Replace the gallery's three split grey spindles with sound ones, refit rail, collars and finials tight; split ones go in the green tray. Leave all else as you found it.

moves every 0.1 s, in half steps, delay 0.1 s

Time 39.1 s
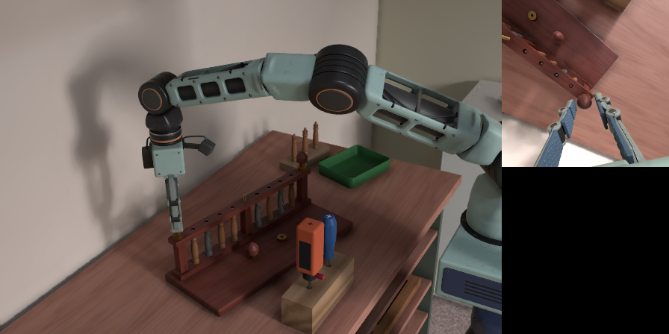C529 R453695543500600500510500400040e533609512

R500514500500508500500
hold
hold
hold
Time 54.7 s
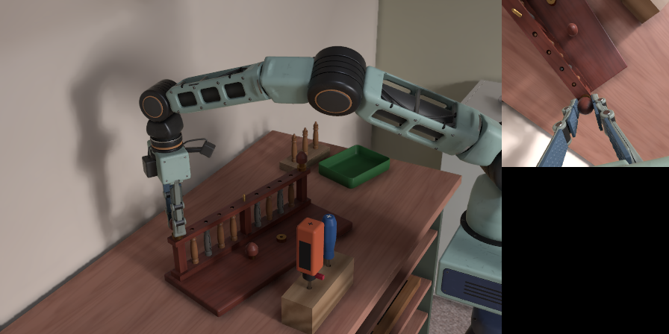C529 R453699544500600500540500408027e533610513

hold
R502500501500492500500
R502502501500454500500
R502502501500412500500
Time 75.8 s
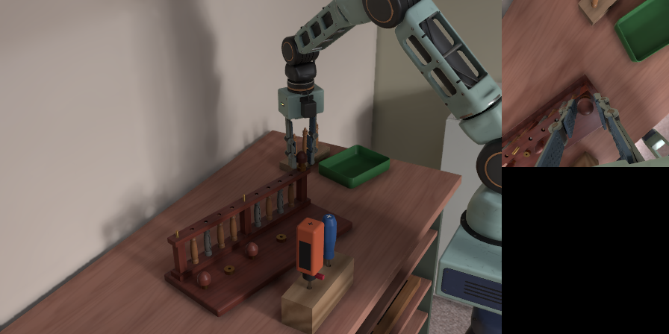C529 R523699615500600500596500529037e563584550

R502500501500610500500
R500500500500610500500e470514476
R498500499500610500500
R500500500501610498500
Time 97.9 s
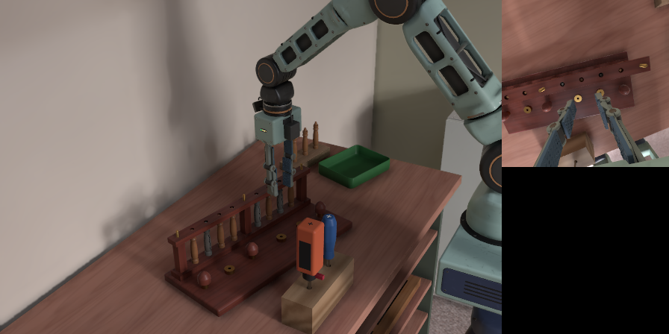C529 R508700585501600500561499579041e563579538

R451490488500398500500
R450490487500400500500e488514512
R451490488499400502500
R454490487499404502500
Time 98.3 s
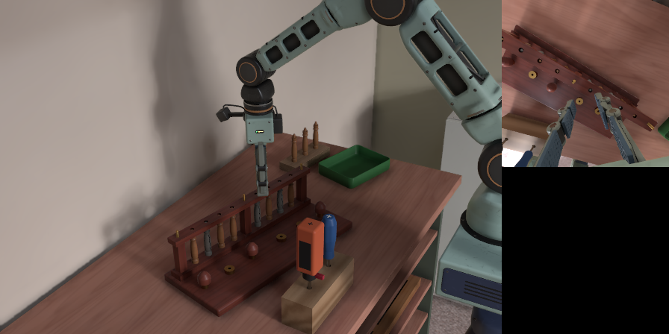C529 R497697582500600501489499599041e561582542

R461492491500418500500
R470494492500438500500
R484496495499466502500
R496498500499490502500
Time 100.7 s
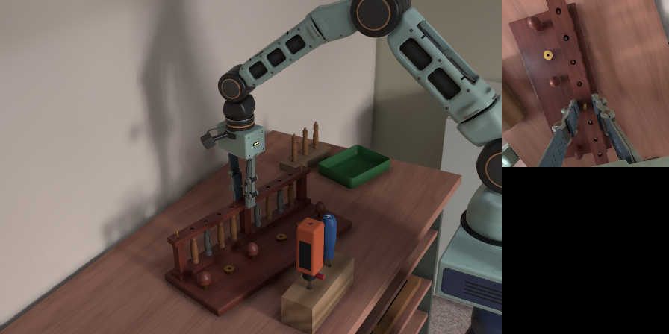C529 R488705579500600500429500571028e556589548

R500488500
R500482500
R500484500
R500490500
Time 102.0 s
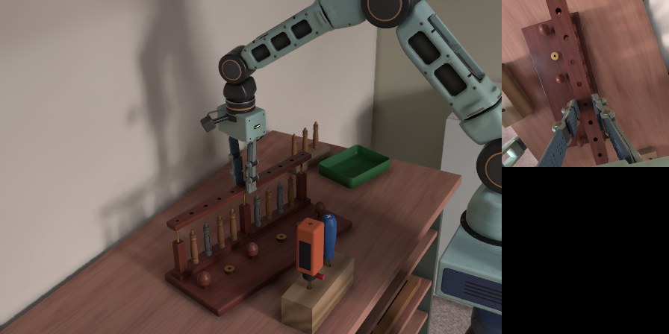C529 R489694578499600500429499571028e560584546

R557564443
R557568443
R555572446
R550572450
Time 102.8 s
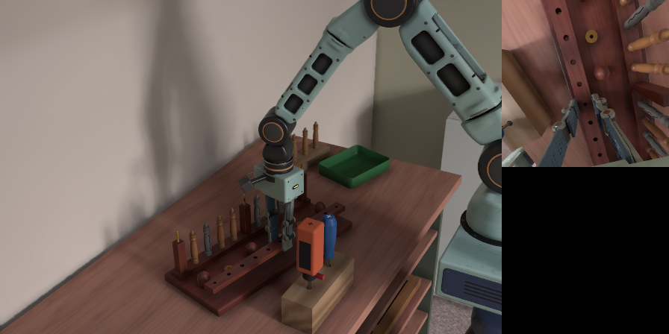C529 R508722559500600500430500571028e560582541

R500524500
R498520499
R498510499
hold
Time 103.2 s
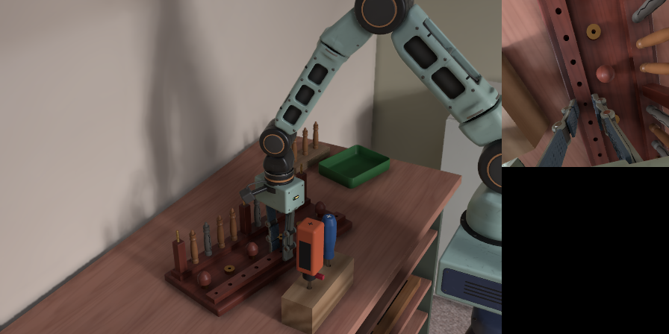C529 R508728559500600500430500571028e557586542

hold
R500500500
R500500500500500500513
hold
hold
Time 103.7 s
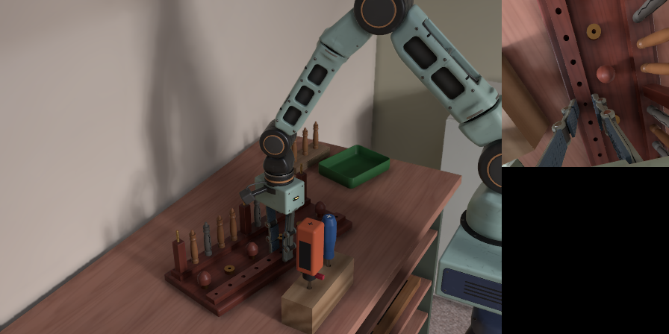C529 R508728559500600500429500571031e556586542

hold
hold
hold
R500474500
R497446501
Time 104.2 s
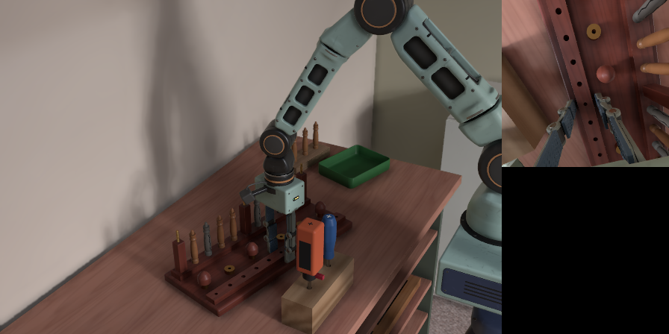C529 R508728559500600500429500571041e556586542

R488428500498500503500e537464484
R472420500493500508489
R443428502485500514500
R415438504476500521500
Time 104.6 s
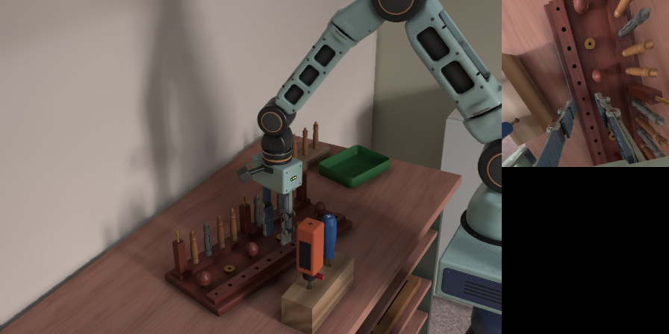C529 R505713558497600498429499571041e564579540

R398452501472500525500
R391458501471500530500
R391462501471500530500
R397470502472500528500
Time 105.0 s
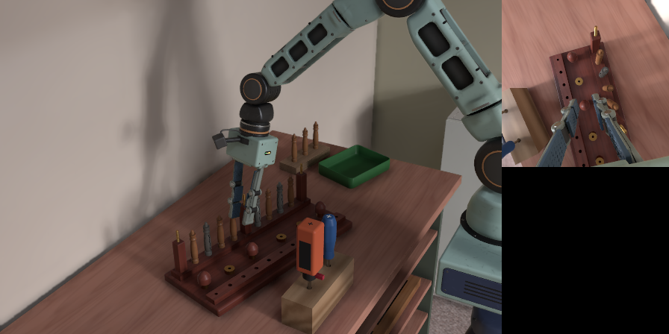C529 R484701559479596479429500571030e566582551

R426498501481500521500
R458524501490500513500
R480520498495500509500
R496510500498502503500
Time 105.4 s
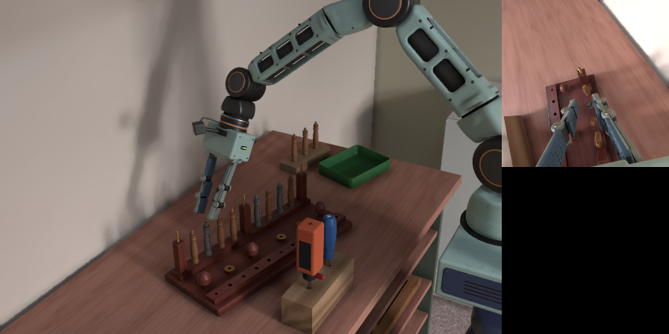C529 R468700559466588466429500570030e563591561

hold
R500500500500500500500
hold
hold
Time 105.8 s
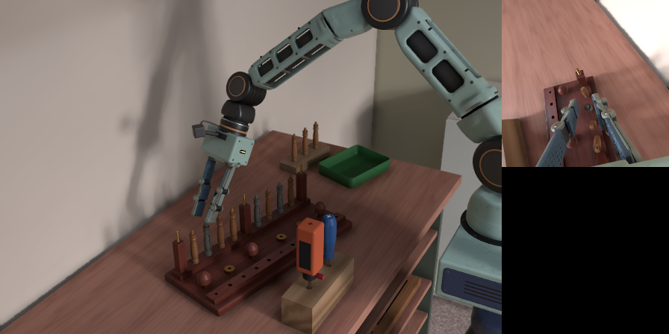C529 R467701559464587465429499571030e563592562

R501520498
R501538498
R498544499
R500542500
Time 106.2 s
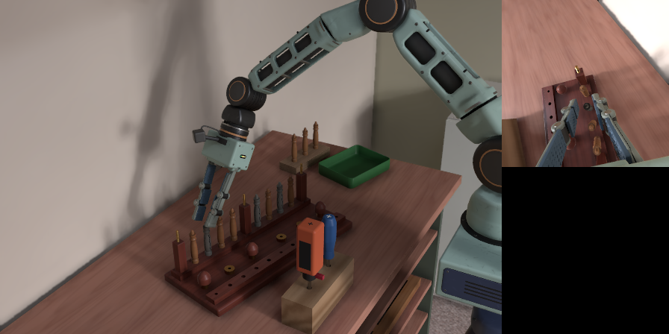C529 R467705559464587465429499571030e562594563

R500536500
R500526500
R500514500
hold
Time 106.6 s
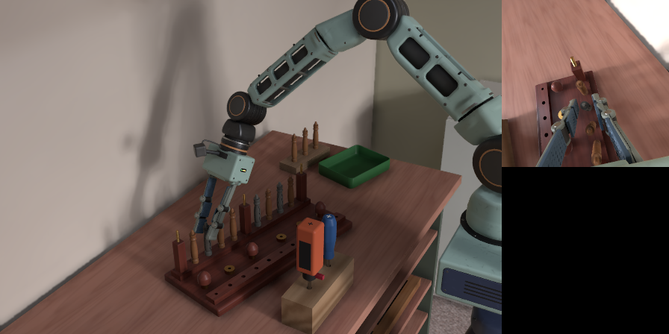C529 R467713559464587465429499571030e560598566

hold
R500500500500500500477
hold
hold
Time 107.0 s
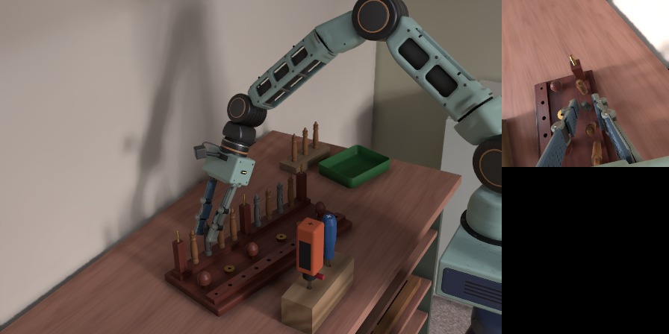C529 R467714559464587465429499571028e559598566

hold
hold
hold
hold
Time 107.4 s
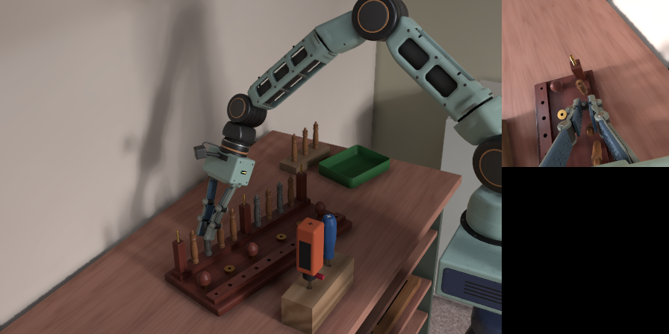C529 R467714559464587465429499571014e559599566

hold
hold
hold
R500490500
R499484502
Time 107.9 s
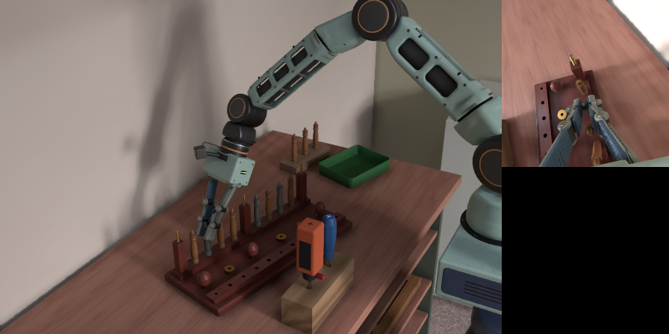C529 R467714559464587465429499571014e559599566

R499476502
R500474500
hold
R502494501
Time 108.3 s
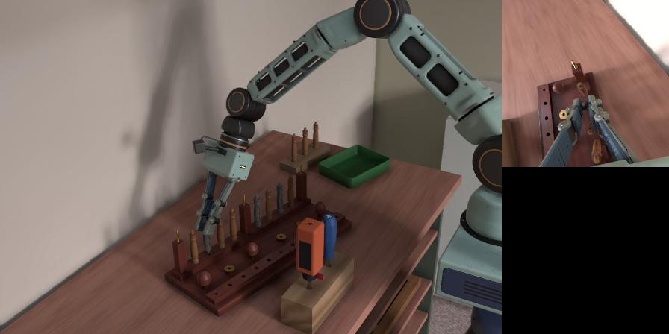C529 R467709559464587465429499571014e560597565

hold
hold
hold
hold
R500476500
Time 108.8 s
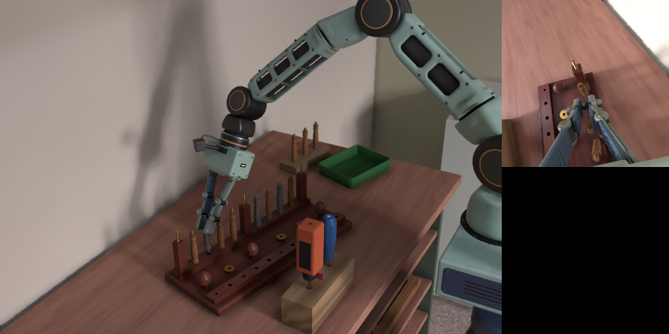C529 R467709559464587465429499571014e561596565

R500450500
R503428499
R500418500e520462470
R502414504501500498500
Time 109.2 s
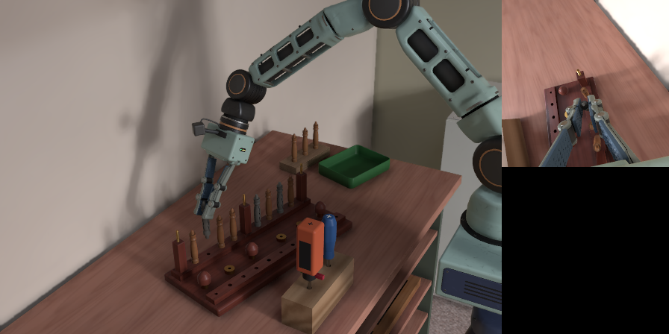C529 R467697559464587465430499571014e564591562

R508416509502500497500
R529432531507500492500
R548452553513500486500
R564478569517502482500
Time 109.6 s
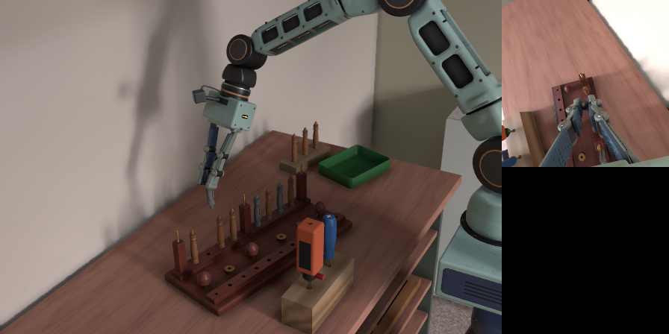C529 R472681563468589469430499571014e568583556

R574500580520502477500
R577512582520500477500
R576512584522500478500
R577512582523502476500
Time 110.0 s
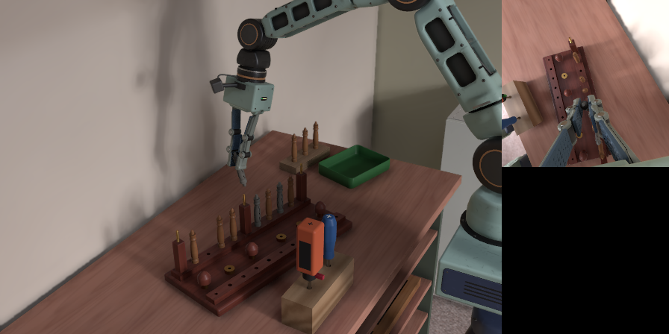C529 R488680581482597483430499572014e572580554

R576512579521502475500
R575512581520502477500
R575512581522500478500
R575510581522500478500
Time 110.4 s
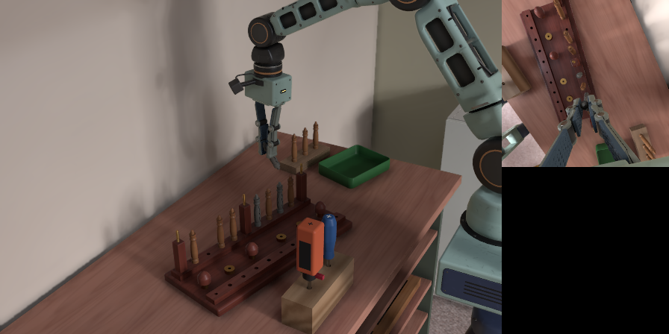C529 R505683599498600499431500573014e573579553

R575510581523502476500
R575512581521502475500
R575512581521502475500
R576510579522502478500
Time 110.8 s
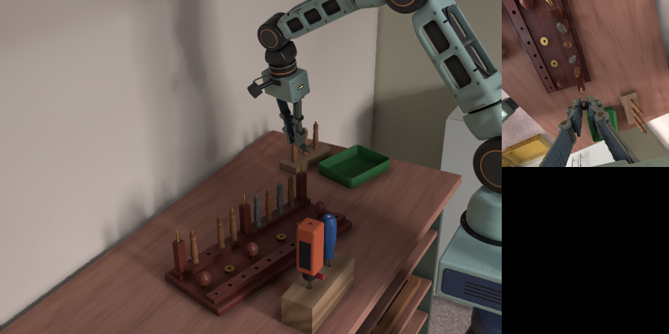C529 R522685617516598515432500573014e572580554

R576508579522500478500
R575510581520500477500
R575512581520502477500
R574510580522502478500
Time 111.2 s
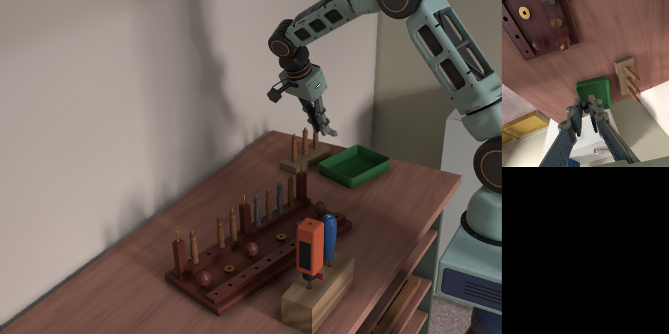C529 R539687635532590529433500574014e570583556

R575510578522500478500
R574512580520500477500
R571516576519500479500
R557530561517500482500
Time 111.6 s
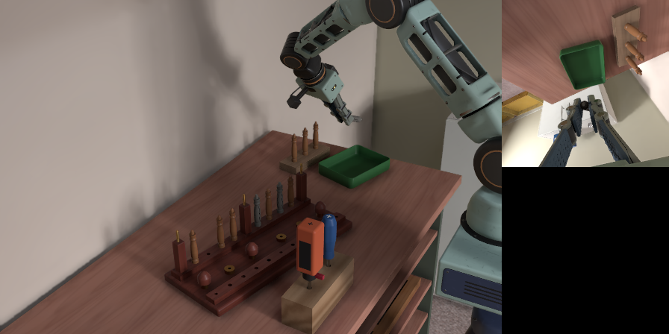C529 R555689652547578541434501575014e566588561

R540546542513500486500
R517558522
R507564508503500499500
R503566502
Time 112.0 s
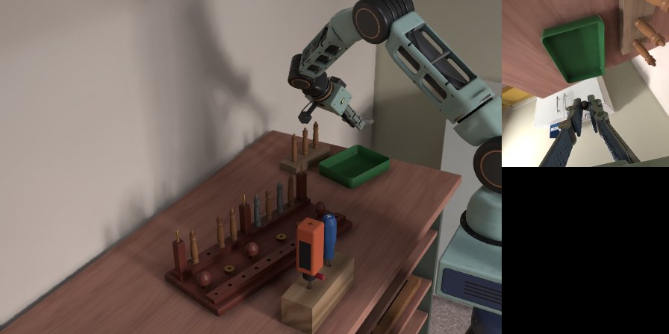C529 R563700660553571547434500575014e561597565

R501568498
R499568497500500500500
R498564499
R500558500
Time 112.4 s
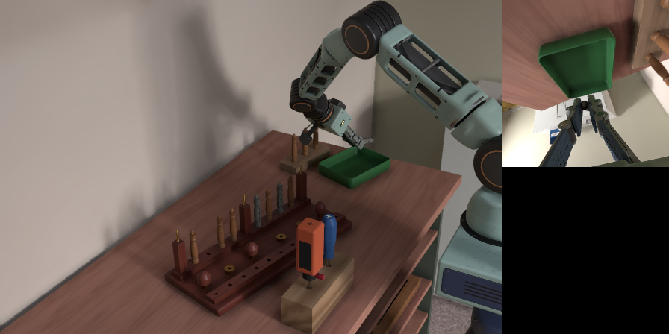C529 R563715660553570547434500575014e556605569

R500548500
R500528500
hold
hold
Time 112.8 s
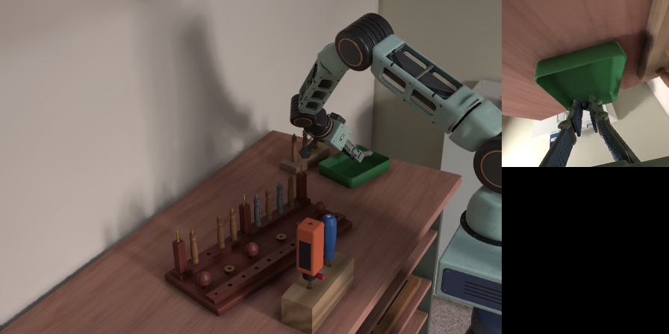C529 R563723660553570547434500575014e553612571

hold
R500514500
R500530500
R500536500
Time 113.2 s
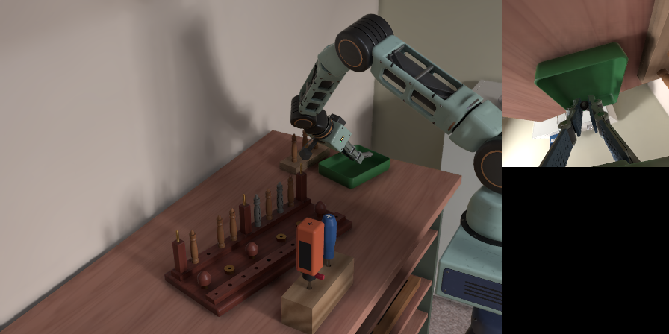C529 R563725660553571547434500575014e553613571

R500532500
R498518499
hold
hold
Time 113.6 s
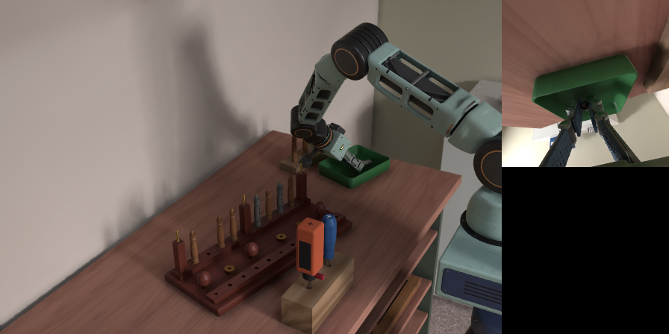C529 R563731660553571547434500575014e551618572

hold
R500500500500500500510
R500500500500500500506
hold
hold
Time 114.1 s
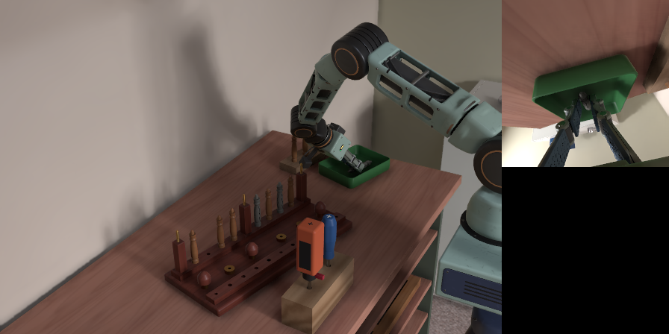C529 R563731660553571547434500575022e551617572

hold
hold
hold
R500472500
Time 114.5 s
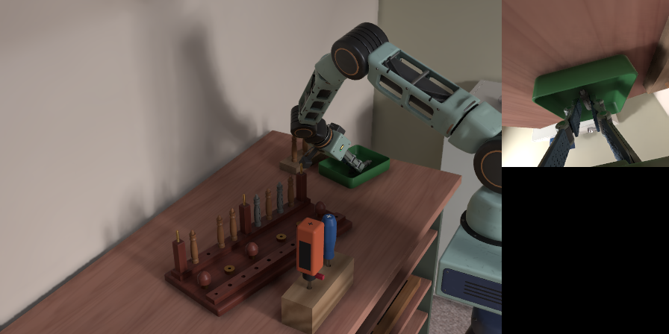C529 R563731660553571547434500575020e551617572

R497444501499502502500
R485426505493514508500
R470426508486528515511
R451442513483544529500
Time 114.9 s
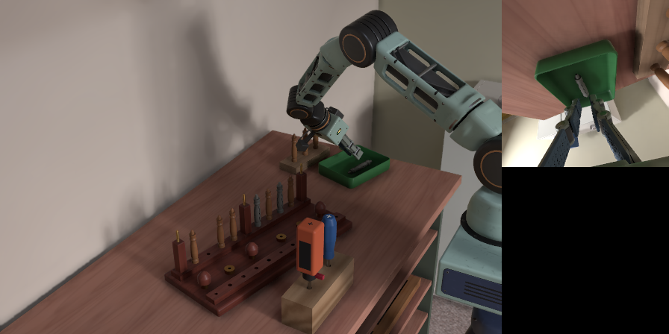C529 R561718661553574541439500579020e555611572

R436462514480556539500
R432476514480562546500
R425476505486572556500
R418472501493580563500
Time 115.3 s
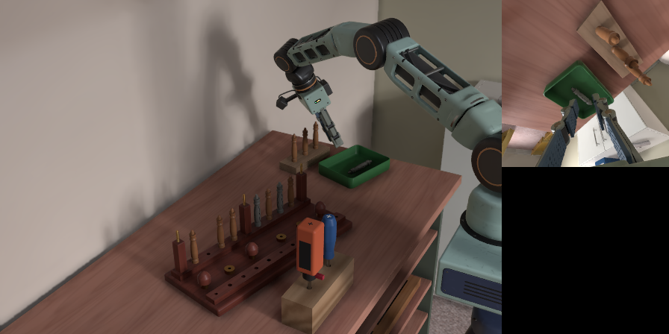C529 R546709663537592509478499598031e564618584

R408470516503580567500
R403470531510576562500
R412474539515566550500
R435482532512548535500
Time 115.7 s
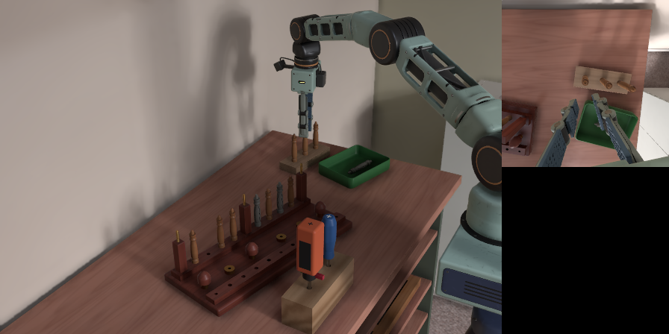C529 R527703668494600504536499593031e573619590

R467492518508524518500
hold
hold
R503520502
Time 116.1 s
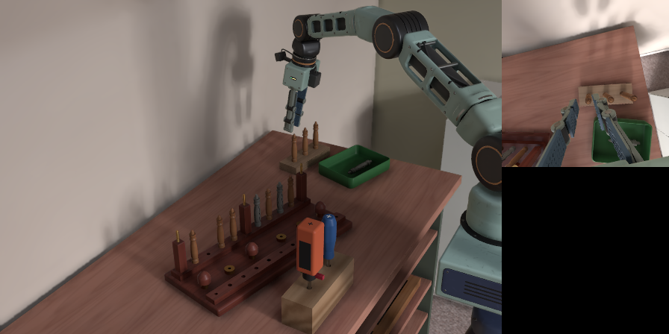C529 R521701671484598510550499587031e574615589

R505540503
R506546501
R504540500
R503532499
